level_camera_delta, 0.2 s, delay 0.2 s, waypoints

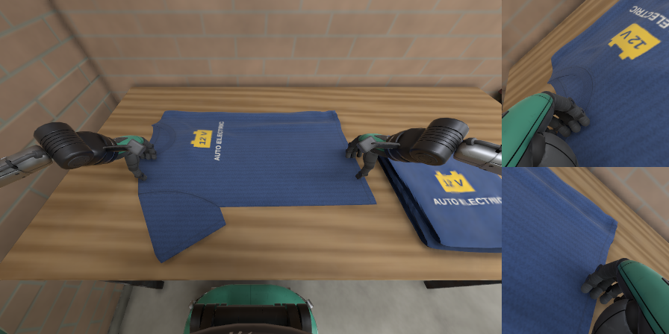R 303 417 322, 0 100 -1, 0 1 100, 60, tips 15 9 124, 21 84 125, 4 85 125, -12 84 122, -28 87 110. L -301 421 320, 1 100 0, 1 0 -100, 60, tips 15 -9 124, 21 -84 125, 4 -84 125, -13 -85 122, -28 -87 109. Base. Head 0 42. Camera 446, 0 80 60, 100 0 0

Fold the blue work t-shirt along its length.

R500509500501499499501t500499500i500501500m500500500l500500500 L501508501500501501499t500501500i500500500m500500500r500500500l500500500 B500500500
